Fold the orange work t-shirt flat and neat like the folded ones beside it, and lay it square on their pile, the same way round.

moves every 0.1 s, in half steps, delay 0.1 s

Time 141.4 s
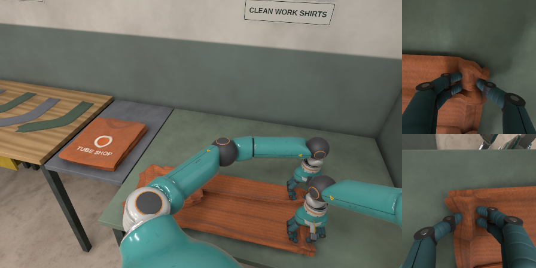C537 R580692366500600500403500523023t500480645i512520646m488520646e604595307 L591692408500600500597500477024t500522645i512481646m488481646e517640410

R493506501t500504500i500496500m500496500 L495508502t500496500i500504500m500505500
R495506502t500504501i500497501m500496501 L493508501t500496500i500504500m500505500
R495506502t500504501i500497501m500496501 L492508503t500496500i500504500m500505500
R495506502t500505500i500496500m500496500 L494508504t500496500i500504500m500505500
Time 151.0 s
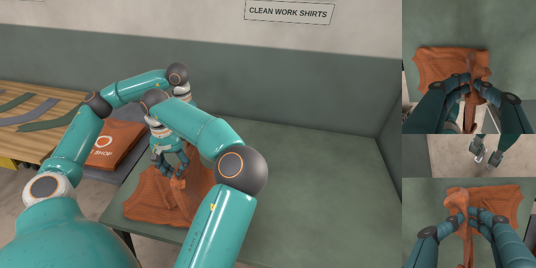C537 R478639387513599496403514522002t500485645i512504646m488504646e516582330 L489640429513599496596486477002t500516645i512496646m488497646e413612438

R493504501 L493504501
R486508503499500497500 L486508503499500497500
R480510506498500495500 L482510505498500495500
R477514507499500493500 L478512506499500493500
R475516507499500493500 L474518508498500495500
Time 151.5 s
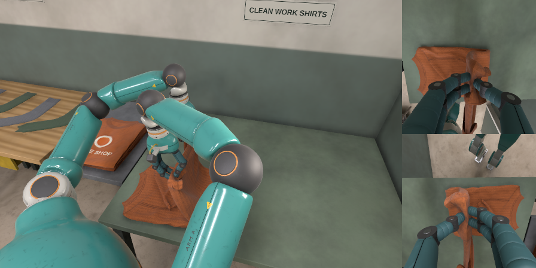C537 R476640388515599495404515522002t500485645i512504646m488504646e513582332 L487641430514599495596485478002t500516645i512496646m488497646e409613438

R471520507498500495500 L473520508498500495500
R468522508499500493500 L470522509499500493500
R467526510499500493500 L468524508498500490500
R466528509499500493500 L468528508498500490500m500524486
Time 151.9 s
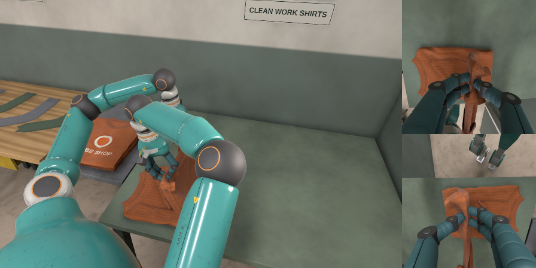C537 R469645389520598494405521522002t500485645i512504646m488504646e506583336 L481646431520598494595479478002t500516645i512496646m488497646e400616439

R466530507497500492500 L468530508497500492500
R470528509498500490500 L470528509497500492500
R473530508500500491500 L472530510499500493500
R473532508499500493500 L473532508499500493500
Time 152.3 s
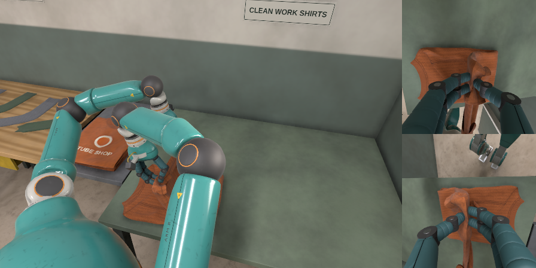C537 R462651391526596492406528521002t500485645i512504646m488504646e497586341 L474652433526596492594473479002t500516645i512496646m488497646e387618439

R473532506498500495500 L473532506499500493500
R473534506498500495500 L473534506499500493500
R473536506499500493500 L475536507498500495500
R476538505499500493500 L476538505498500495500
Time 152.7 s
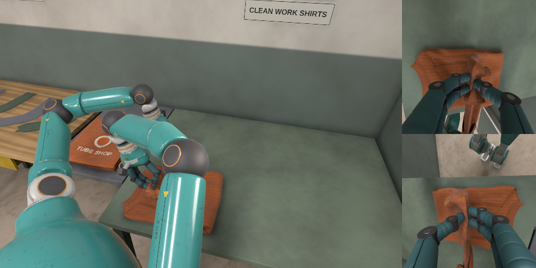C537 R457659393531595491408532521002t500485645i512504646m488504646e490590345 L468659435531595491592467479002t500516645i512496646m488497646e377619436

R479538504498500495500 L478538506499500493500
R481538505498500495500 L478540506499500493500
R481540505499500493500 L480540506498500495500
R482540505 L482540505498500495500
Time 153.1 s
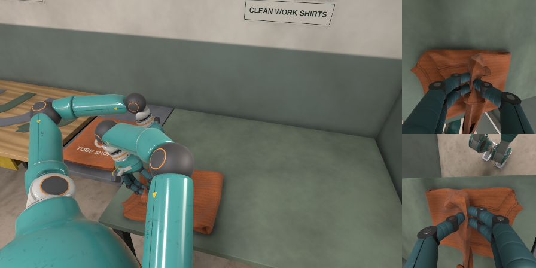C537 R452667394536593489409537520002t500485645i512504646m488504646e483596349 L464668436536593490591463479002t500516645i512496646m488497646e368618433

R485540504500500496500 L485540504
R488536503 L488538503499502497500
R488534501499500497500 L489534504499500497500
R492530503 L490530502499500497500
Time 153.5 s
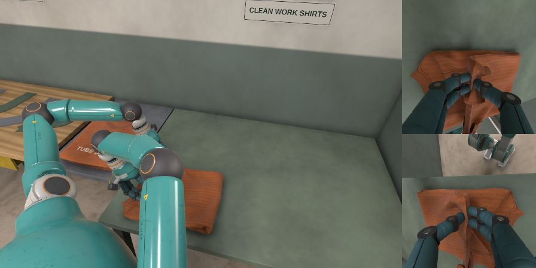C537 R448676395539591489411540520002t500485645i512504646m488504646e477601351 L460677437538592489589460480002t500516645i512496646m488497646e364618431

R493526501 L493526501499500497500
R495522502501500498500 L495522502
R496518500 L496518500501500498500
R497510501 L497510501
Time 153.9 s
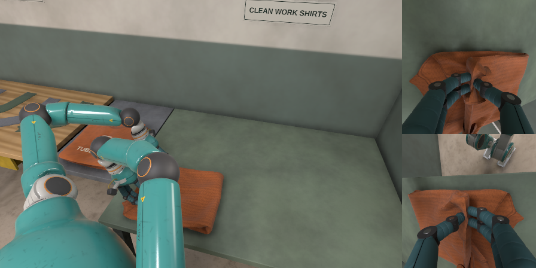C537 R447681395540591488411541520002t500485645i512504646m488504646e475605353 L459682437540591488589458480002t500516645i512496646m488497646e363618430

hold
hold
R500500500498500499500
hold
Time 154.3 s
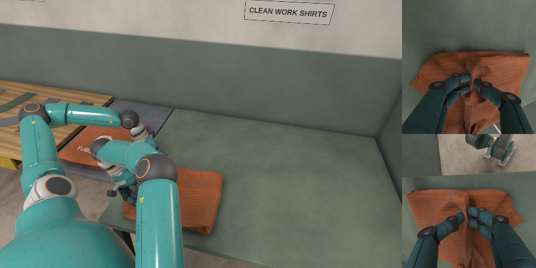C537 R447683395540591489411542520002t500485645i512504646m488504646e474606353 L458684437540591488588458480002t500516645i512496646m488497646e362618430

hold
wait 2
R498502504501500498500 L500502504499500497500
R499506506500500496500 L499506508
R499508508498500495500 L496508509498500495500
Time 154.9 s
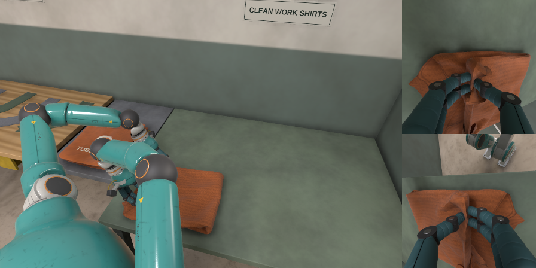C537 R447683395541591488412542520002t500485645i512504646m488504646e473607353 L458684437541591488588458480002t500516645i512497646m488497646e362618430

R497506507500500496500 L497506507
R498504505 L500504504499498497500
hold
L500500500
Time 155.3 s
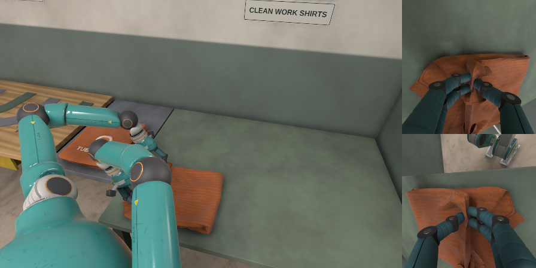C537 R446684397544589488413545520002t500485645i512504646m488504646e470609353 L458685439544589487587455481002t500516645i512497646m488497646e361618429

hold
Rt500531482i500477486m500476486
Rt500521489i500488492m500487492 Lt500478489i500512492m500513492
Rt500502498i500508499m500508499 Lt500498498i500492499m500492499
Rt500488501i500523501m500523501 Lt500512501i500477501m500477501
Rt500484502i500524501m500525501 Lt500515501i500475501m500475501
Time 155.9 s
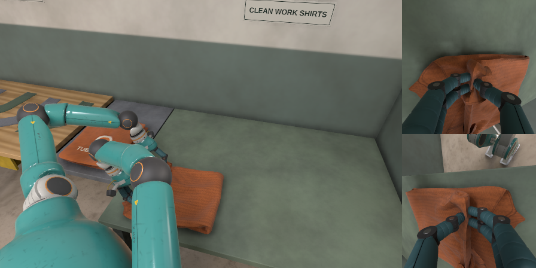C537 R446685397544589488413545520003t500485644i512504646m488504646e470609353 L458685439544589487587455481003t500516645i512496645m488496646e361618429

Rt500484502i500520501m500521501 Lt500516502i500479501m500479501
Rt500493500i500509500m500509500 Lt500507500i500491500m500491500
Ri500502500m500502500 Lt500501500i500498500m500498500
Rt500501500m500499500 Li500501500
